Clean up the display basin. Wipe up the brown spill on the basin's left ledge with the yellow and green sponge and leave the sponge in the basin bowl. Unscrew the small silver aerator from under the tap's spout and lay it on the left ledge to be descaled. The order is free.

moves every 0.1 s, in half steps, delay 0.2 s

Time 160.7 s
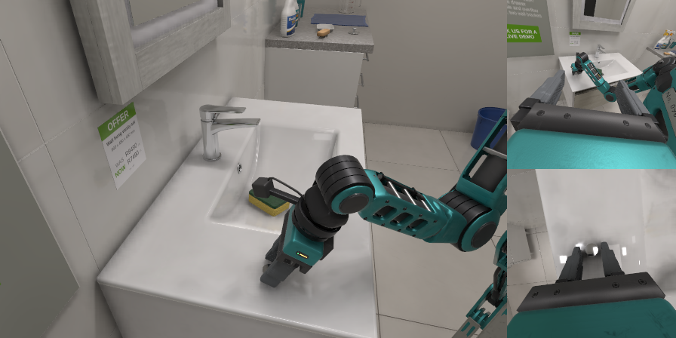C535 R508616339459591509521500598036e592602354 L604523281429526566568499573094e654578222

R521432495503500514517
R535426491506500523500
R545424489507500529517
R547426488505500530500e528512497
R541434490505500528508
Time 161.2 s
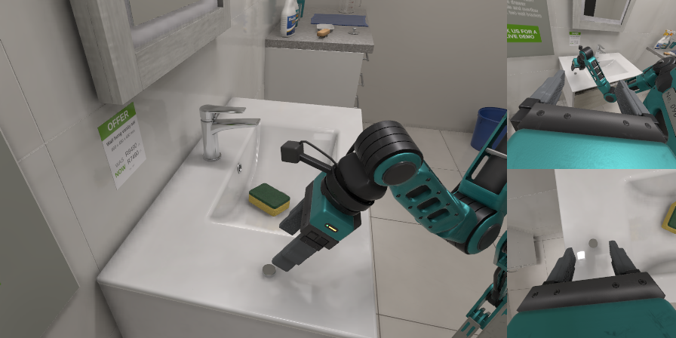C535 R514597338446584512521500598068e592601352 L604523281429526566568499573094e654578222

R531450492505500521500
R521466495503500514500
R510484498
hold
hold
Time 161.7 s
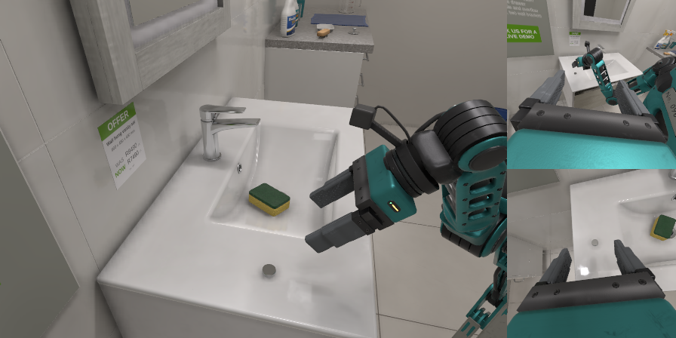C535 R523583335431571514521500598080e597603352 L604523281429526566568499573094e654578222

hold
hold
hold
hold
hold
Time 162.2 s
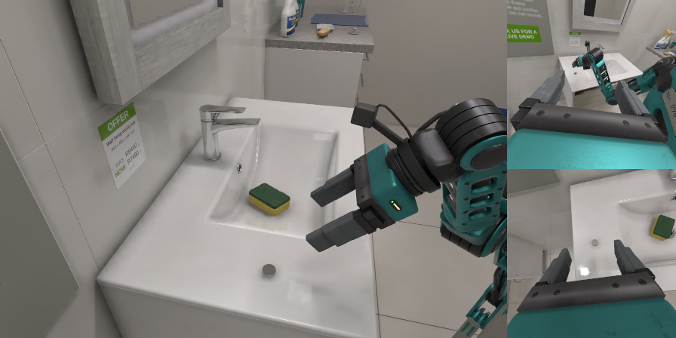C535 R523583335431571515521500598080e597603352 L604523281429526566568499573094e654578222

hold
hold
hold
hold
hold
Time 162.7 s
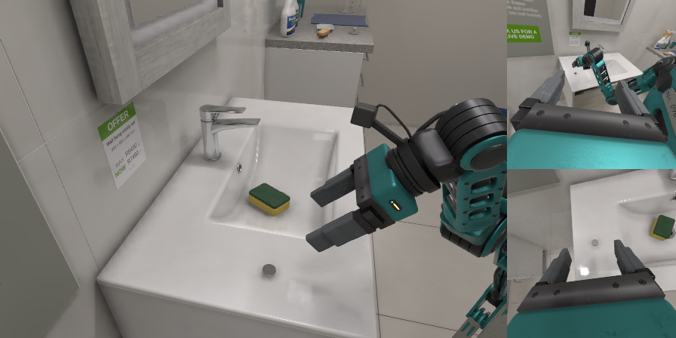C535 R523583335431571515521500598080e597603352 L604523281429526566568499573094e654578222

done
